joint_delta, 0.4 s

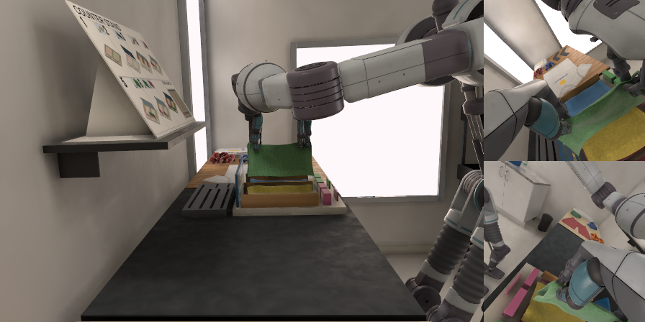R joints 79 70 -71 128 102 -59 -40, 471 -186 236, 0 2 -100, 0 100 2, 1, tips 22 36 153, 31 57 153, 7 57 153. L joints 91 18 -81 90 89 -60 -23, 647 -199 234, 1 0 -100, 1 100 0, 0, tips 22 -45 154, 30 -66 156, 6 -65 155. Torso joints 527. Base. Camera 597 1208 434, 7 -98 -18, -100 -7 -4

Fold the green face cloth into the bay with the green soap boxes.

R501562496477561490406499t501516496i499491496m500498499 L508432491447485510517499t501478492i499517493m500506497
